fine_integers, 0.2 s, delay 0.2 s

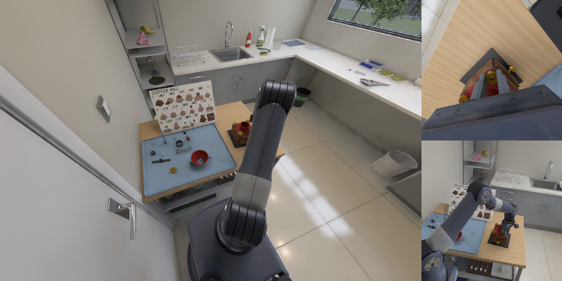R 489 -367 101, 0 0 -100, -82 58 0, 24. Base. Camera 13 123 748, 60 -24 -76, -38 -93 0
48917,-36733,10137,14467,-27852,-12,2396,0,0,0

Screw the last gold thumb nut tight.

48998,-36755,10177,1824,-31317,122,1328,4,6,3
